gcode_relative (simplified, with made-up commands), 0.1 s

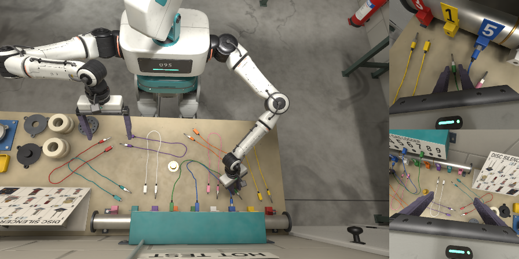R 415 -197 377, 44 1 -90, 2 -100 0, 128. L 589 346 22, 39 27 -88, 56 -83 0, 29. Base. Camera 671 28 1214, -32 9 -94, 2 100 9

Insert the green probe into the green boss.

T2 G91 G1 X-0.2 Y0.0 Z-0.6
